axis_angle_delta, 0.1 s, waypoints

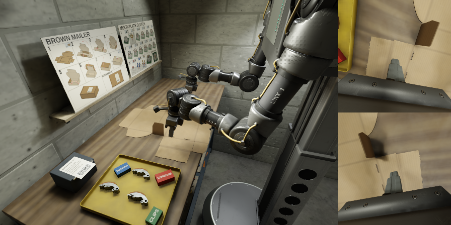R 486 -260 77, 16 0 -99, 4 -100 0, 0. L 470 116 75, 16 1 -99, 5 -100 0, 0. Base. Camera 245 743 604, 30 -80 -52, -94 -33 -3

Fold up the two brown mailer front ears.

right position: -12.1 -3.9 -5.2; rotation: -0.05 1.00 0.01 7.0; gripper: 0.0
left position: -12.6 2.8 -5.0; rotation: -0.01 1.00 -0.01 6.8
base: 0.0 0.0 0.0
